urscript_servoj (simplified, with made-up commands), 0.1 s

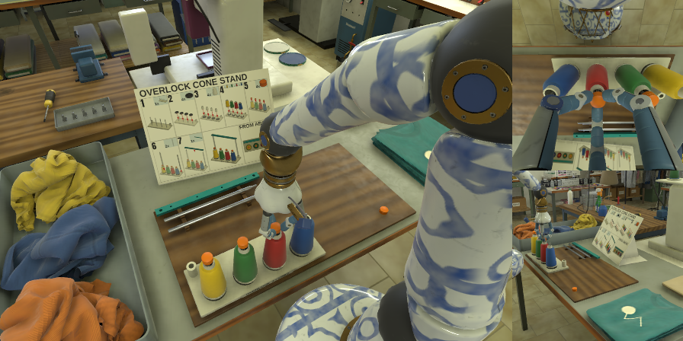R joints -35 5 -29 133 4 43 -57, 365 38 170, 0 1 -100, 51 86 1, 17, tips 0 -16 145, 15 8 145, -14 8 145. Torso joints 541. Base. Camera 28 261 732, 63 -33 -70, -47 -88 -1
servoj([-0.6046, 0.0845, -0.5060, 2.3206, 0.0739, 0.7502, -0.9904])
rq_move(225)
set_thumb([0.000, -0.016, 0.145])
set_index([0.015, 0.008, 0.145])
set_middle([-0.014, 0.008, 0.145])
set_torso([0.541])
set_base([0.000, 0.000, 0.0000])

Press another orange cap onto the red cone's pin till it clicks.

servoj([-0.6087, 0.0723, -0.5047, 2.3197, 0.0627, 0.7609, -0.9766])
rq_move(252)
set_thumb([0.000, -0.002, 0.137])
set_index([-0.004, -0.003, 0.133])
set_middle([0.005, -0.004, 0.133])
set_base([0.000, 0.000, -0.0001])
